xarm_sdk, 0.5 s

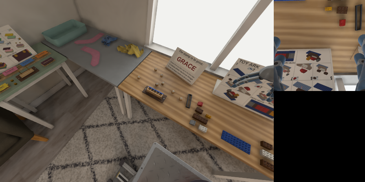R 766 -67 307, 0 0 -100, 0 100 0, 126, tips 18 -74 147, 18 74 147, -18 74 147, -18 -74 147. Base. Camera 173 230 761, 47 32 -82, 57 -82 0
arm.set_servo_cartesian([765.7, -67.4, 306.8, -179.9, 0.0, 180.0])
arm.set_gripper_position(850)
arm.move_thumb(18.4, -73.8, 146.7)
arm.move_index(18.4, 73.6, 146.7)
arm.move_middle(-18.4, 73.6, 146.7)
arm.move_ring(-18.4, -73.6, 146.7)
base.move(0.0, 0.0, 0.0)

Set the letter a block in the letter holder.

arm.set_servo_cartesian([765.8, -67.3, 306.5, -179.9, 0.0, 180.0])
base.move(-0.6, 129.1, 0.1)
